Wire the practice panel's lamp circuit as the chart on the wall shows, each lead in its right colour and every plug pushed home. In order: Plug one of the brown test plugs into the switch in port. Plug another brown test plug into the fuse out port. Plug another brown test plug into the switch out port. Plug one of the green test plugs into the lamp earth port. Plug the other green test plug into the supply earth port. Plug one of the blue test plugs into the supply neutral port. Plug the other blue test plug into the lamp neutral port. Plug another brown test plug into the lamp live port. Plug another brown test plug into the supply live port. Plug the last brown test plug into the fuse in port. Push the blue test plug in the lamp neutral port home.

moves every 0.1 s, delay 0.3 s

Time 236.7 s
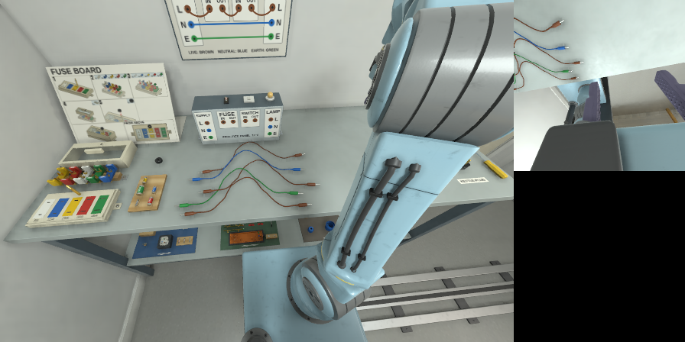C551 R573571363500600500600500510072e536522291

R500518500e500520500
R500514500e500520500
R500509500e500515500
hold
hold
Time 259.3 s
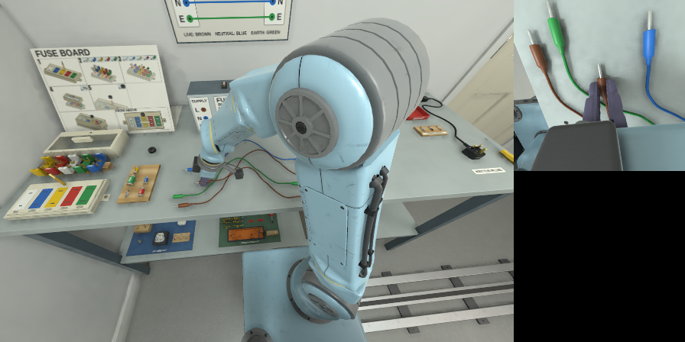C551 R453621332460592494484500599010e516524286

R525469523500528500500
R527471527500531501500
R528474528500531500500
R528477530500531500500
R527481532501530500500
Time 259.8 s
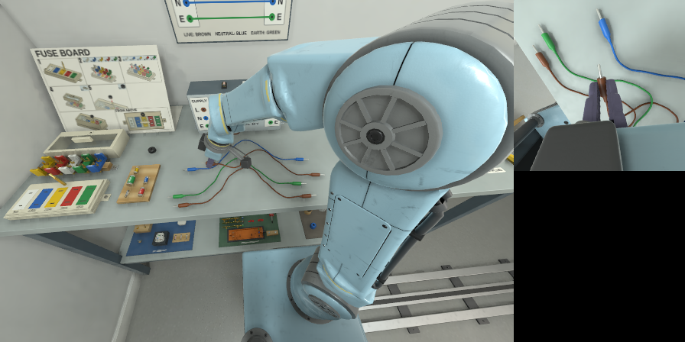C551 R465603343461591512530500595010e528520278

R528484535501531500500
R528486536500532500500
R527490537500531500500
R528493539501530500500
R527497541501530500500
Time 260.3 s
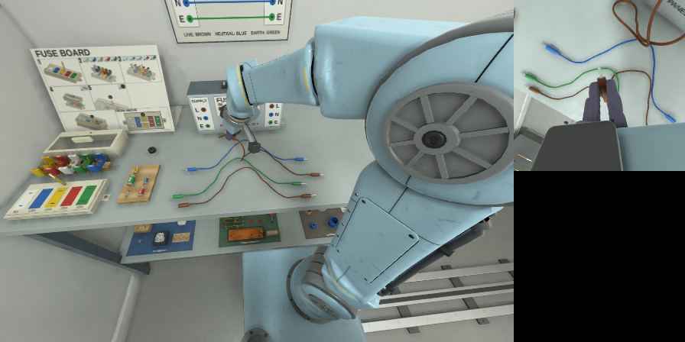C551 R479593360472591531575500567010e531520278

R525501540500528500500
R517510535500521500500
R511517528501513500500
R503515520501505500500e482507515
R500508513e487506511
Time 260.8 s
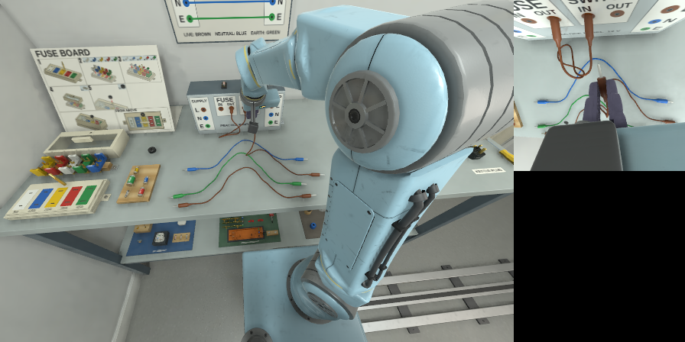C551 R493591381492591541598500518010e522523288

R499504507e494503506
R500501503500500500500e498501503
R499500501e500500501
hold
hold
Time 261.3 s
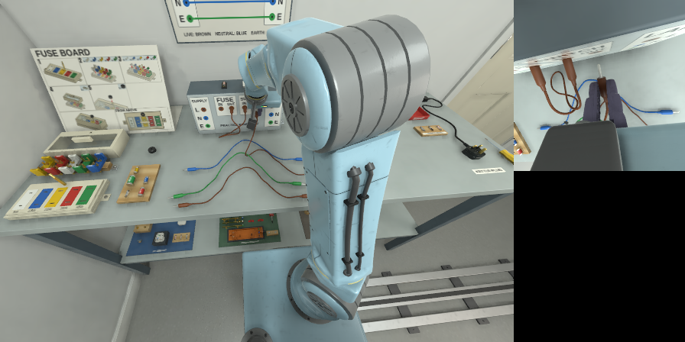C551 R494597389496591542599500510010e516525293

hold
R499499505
R498499510499500500500
R498500511
R498500510
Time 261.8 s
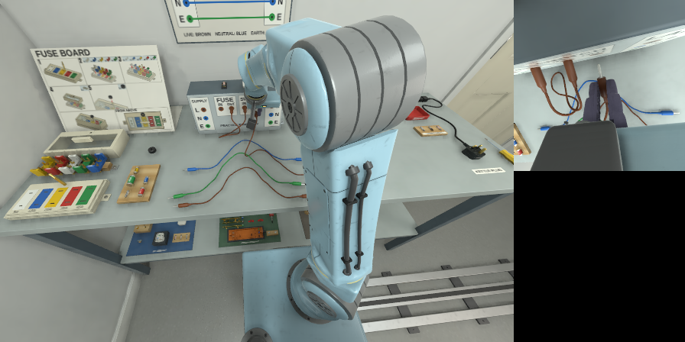C551 R494597390495591542599500510010e516526294

R498500511
R498500512501500500500
R498500512
R498500512
R498500511
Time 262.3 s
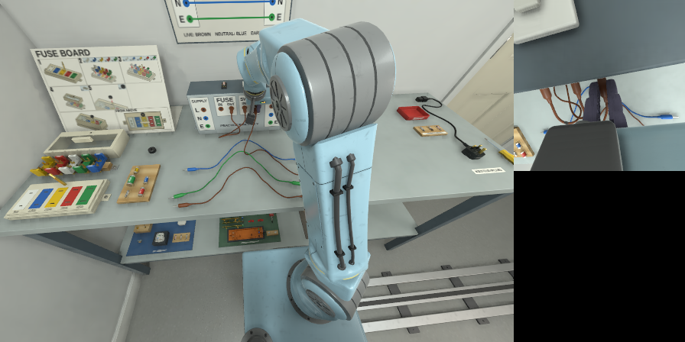C551 R493597396496591541600500510010e513528299

hold
hold
R499500503
R500501499
hold
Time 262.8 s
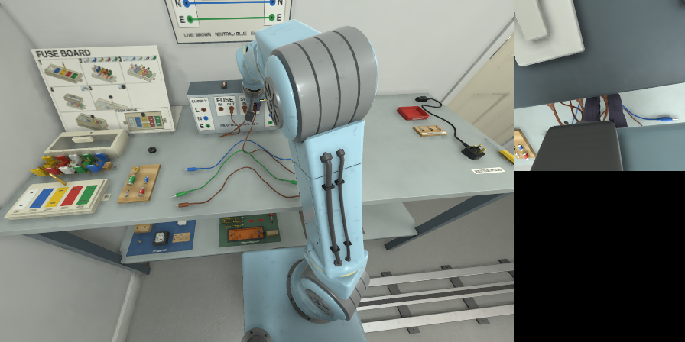C551 R493597398496592540600500509010e512529301

R500500498
hold
hold
R500500500500500500500
hold
